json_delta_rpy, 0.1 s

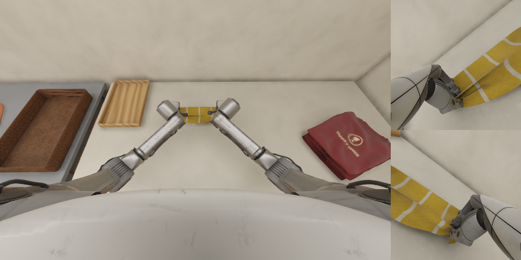R 627 -140 37, 1 0 -100, 100 -2 1, 0, tips 16 36 134, 23 49 134, 6 52 135, -11 51 131. L 634 113 17, 2 0 -100, -100 2 -2, 5, tips 16 -35 135, 25 -55 136, 6 -59 136, -11 -52 132. Base. Head 0 60. Camera 120 0 741, 49 0 -87, 0 -100 0

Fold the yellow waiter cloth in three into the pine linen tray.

{"left": {"grip": 0.00, "middle": {"middle_x": 0.0, "middle_y": 2.2, "middle_z": 0.2}}}
